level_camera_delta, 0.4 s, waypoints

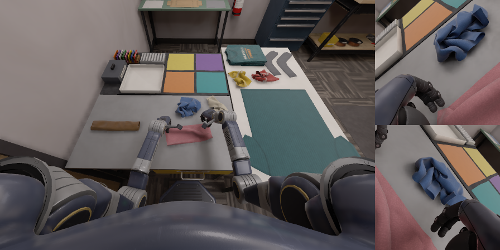R 118 715 425, 0 100 0, -47 0 88, 33, tips 15 23 125, 23 71 126, 6 71 125, -10 40 66, -21 39 60. L -124 733 398, 0 100 0, 0 0 -100, 34, tips 15 -22 124, 24 -72 125, 6 -71 126, -10 -40 66, -21 -39 60. Base. Head 0 60. Camera 1529, 0 87 50, 100 0 0

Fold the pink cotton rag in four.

R499503504500472500490t500507499i500494500m500496500r500500499l500500499 L502507501500500500501t500500500i500500500m500500500r500500500l500499499 B500500500 E501500
